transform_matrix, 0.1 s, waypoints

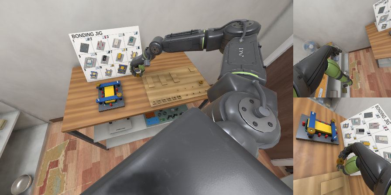R 505 -290 104, 0 0 -100, 80 59 0, 20, tips 15 29 124, 23 64 125, 7 64 125, -10 42 56, -22 42 51. L 402 370 476, 0 0 -100, -100 0 0, 96, tips 15 12 123, 21 -106 124, 4 -106 125, -13 -107 122, -28 -104 102. Base. Head -37 56. Camera 79 -42 577, 45 -33 -83, -60 -80 0
right matrix: -0.595 0.804 -0.005 0.505 0.804 0.595 -0.001 -0.290 0.002 -0.005 -1.000 0.104; gripper: 0.020; thumb: 0.015 0.029 0.124; index: 0.023 0.064 0.125; middle: 0.007 0.064 0.125; ring: -0.010 0.042 0.056; little: -0.022 0.042 0.051
left matrix: 0.000 -1.000 -0.003 0.402 -1.000 -0.001 0.001 0.370 -0.001 0.003 -1.000 0.476; gripper: 0.096; thumb: 0.015 0.012 0.123; index: 0.021 -0.106 0.124; middle: 0.004 -0.106 0.125; ring: -0.013 -0.107 0.122; little: -0.028 -0.104 0.102
base: 0.000 0.000 0.000
head: -0.638 0.981

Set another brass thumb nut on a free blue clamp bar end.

right matrix: -0.688 0.725 0.001 0.528 0.725 0.688 -0.006 -0.235 -0.006 -0.003 -1.000 0.106; gripper: 0.006; thumb: 0.016 0.042 0.120; index: 0.022 0.058 0.123; middle: 0.006 0.056 0.122
left matrix: 0.001 -1.000 -0.002 0.401 -1.000 -0.001 0.000 0.369 0.000 0.002 -1.000 0.477
head: -0.632 0.980
